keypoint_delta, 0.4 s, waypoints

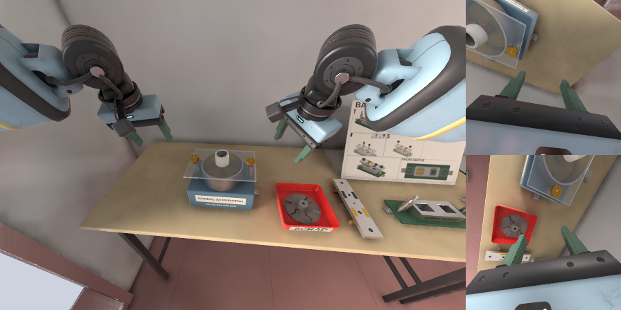R 143 230 323, -6 94 34, -51 -32 80, 70. L -213 229 355, 2 94 34, -99 6 -12, 70. Base. Head 2 39. Camera 467, 0 62 78, 100 0 0

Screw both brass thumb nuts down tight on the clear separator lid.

R510499492501500508499496505 L487499493500498508500496510 B500500500
